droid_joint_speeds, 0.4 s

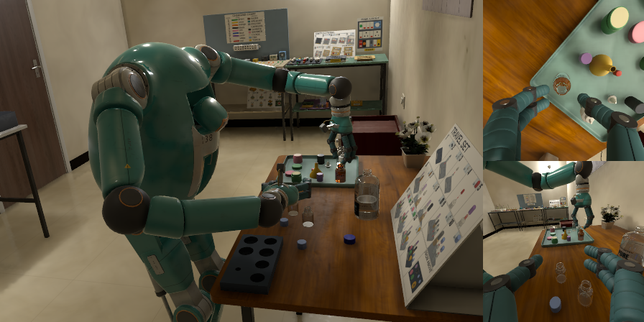R joints 34 55 -47 101 144 -44 -7, 387 -61 130, 1 99 -16, 100 -1 -1, 63, tips 0 -40 145, 12 39 147, -12 39 147. L joints 58 57 -46 94 72 -92 -3, 488 277 91, 0 0 -100, -69 72 0, 42, tips 0 30 145, 12 -29 147, -12 -29 147. Torso joints 473. Base. Camera 627 -1092 587, -32 88 -34, 95 31 -8

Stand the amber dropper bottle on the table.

[0.00, 0.00, 0.00, 0.00, 0.00, 0.00, 0.00, 0.50, 0.000, 0.000, 0.000, 0.000, 0.000, 0.000, 0.000, 0.000, 0.000, -0.10, -0.09, -0.07, -0.08, -0.12, 0.14, -0.02, 0.67, 0.000, 0.000, 0.000, 0.000, 0.000, 0.000, 0.000, 0.000, 0.000, 0.000, 0.000, 0.000, 0.000]
